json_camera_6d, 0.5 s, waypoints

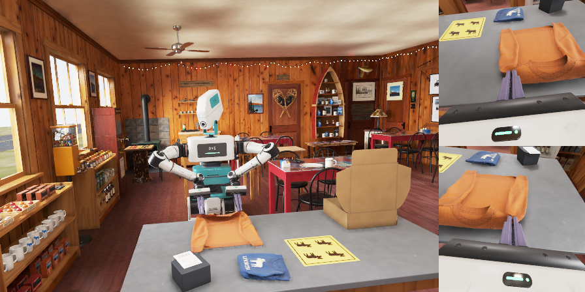R -103 396 1691, 13 70 -70, -99 9 -9, 4. L 122 384 1719, 12 71 -70, -99 1 -15, 4. Base. Camera 672, -4 -99 -13
{"right": {"position": [-0.103, 0.396, 1.691], "rotation": [-0.005, -0.706, -0.708, -0.992, 0.093, -0.087], "gripper": 0.004}, "left": {"position": [0.122, 0.384, 1.719], "rotation": [0.098, -0.708, -0.700, -0.988, 0.014, -0.153], "gripper": 0.004}, "base": [0.000, 0.000, 0.000]}

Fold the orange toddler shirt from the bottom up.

{"right": {"position": [-0.109, 0.399, 1.728], "rotation": [-0.014, -0.743, -0.669, -0.993, 0.091, -0.080], "gripper": 0.000}, "left": {"position": [0.119, 0.387, 1.756], "rotation": [0.091, -0.748, -0.657, -0.988, 0.014, -0.152], "gripper": 0.000}, "base": [0.000, 0.000, 0.000]}
